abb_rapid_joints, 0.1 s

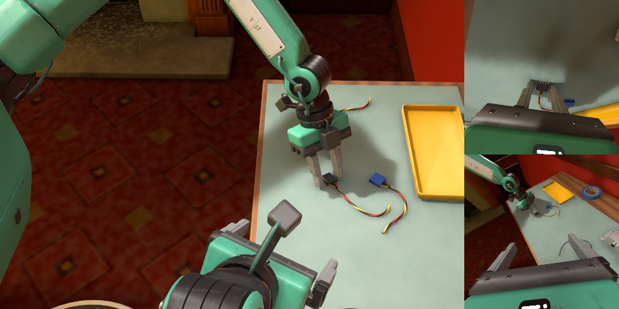R joints 69 34 -58 120 -105 65 14, 535 15 249, 28 73 -63, 92 -40 -5, 110. L joints -63 132 28 99 -55 26 -36, 617 326 15, 23 -34 -91, 83 56 0, 37. Torso joints 600. Camera 536 -304 789, -11 65 -75, 99 10 -6
T_ROB_R: MoveAbsJ [68.5,34.4,-57.7,120.0,-105.3,64.8,13.9], vmax, fine, tool0;
T_ROB_R: g_MoveTo 110.0;
T_ROB_L: MoveAbsJ [-62.8,132.2,28.1,98.8,-55.1,26.5,-36.2], vmax, fine, tool0;
T_ROB_L: g_MoveTo 36.6;
Set_torso [600.1];

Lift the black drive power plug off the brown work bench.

T_ROB_R: MoveAbsJ [68.5,34.4,-57.7,119.9,-105.3,64.8,13.8], vmax, fine, tool0;
T_ROB_L: MoveAbsJ [-63.1,132.4,28.2,98.5,-55.1,26.4,-36.3], vmax, fine, tool0;
